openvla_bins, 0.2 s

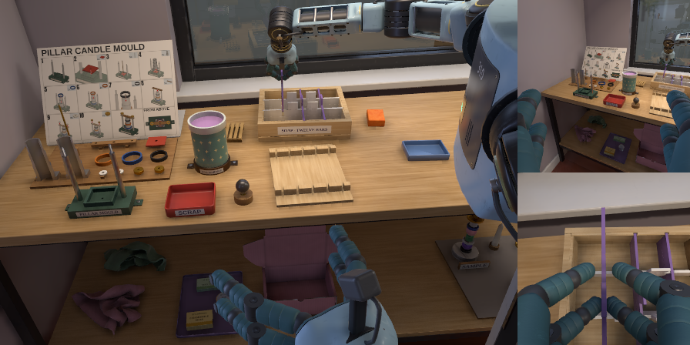R 71 -309 1334, 6 35 93, 100 -2 -5, 15, tips 19 -15 131, 19 16 131, -19 8 129, -19 -8 129. L 26 99 434, -45 -42 79, 89 -27 36, 112, tips 19 66 131, 19 -66 131, -19 -66 131, -19 66 131. Base. Camera 677, -5 -82 -57

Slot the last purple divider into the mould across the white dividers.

128 128 128 128 128 128 34 128 128 128 128 128 128 128 128 128 128 128 128 128 128 128 128 128 128 255 128 128 128 128 128 128 128 128 128 128 128 128 128 128 128
